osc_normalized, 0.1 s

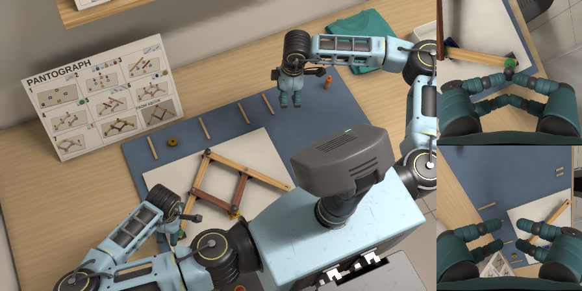R 473 -145 1047, 0 0 -100, -94 34 0, 18, tips 19 -17 109, 19 17 109, -19 17 109, -19 -17 109. L 280 290 906, 0 0 -100, -86 50 0, 7, tips 19 11 109, 19 -12 109, -19 -6 107, -19 6 107. Base. Camera -139 309 2242, 41 -16 -90, -39 -92 -1

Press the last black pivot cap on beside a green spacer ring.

[0.000, 0.000, 0.000, 0.000, 0.000, 0.000, 0.68, 0.000, 0.000, 0.000, 0.000, 0.000, 0.000, 0.000, 0.000, 0.000, 0.000, 0.000, 0.000, -0.003, -0.001, -0.031, 0.000, 0.000, 0.000, 1.00, 0.000, 0.000, 0.000, 0.000, 0.000, 0.000, 0.000, 0.000, 0.000, 0.000, 0.000, 0.000, 0.000, 0.000, 0.000]
